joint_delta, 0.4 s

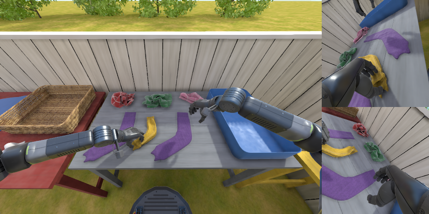R joints 65 58 -66 116 62 -63 28, 469 -193 932, 0 0 -100, 87 50 0, 50, tips 15 14 125, 21 80 125, 4 79 125, -13 80 122, -27 82 109. L joints 56 59 -85 120 46 -38 22, 382 138 802, 5 -5 -100, -64 77 -7, 42, tips 15 -18 125, 21 -75 126, 4 -76 126, -13 -76 122, -27 -78 109. Torso joints 294. Base. Head 0 43. Camera 94 0 1386, 70 0 -71, 0 -100 0

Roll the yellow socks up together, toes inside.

R500500500500500500500501t500500500m500500500l500500500 L498498499495498501499501t500500500i500500500r500500499l500500500 B500500500
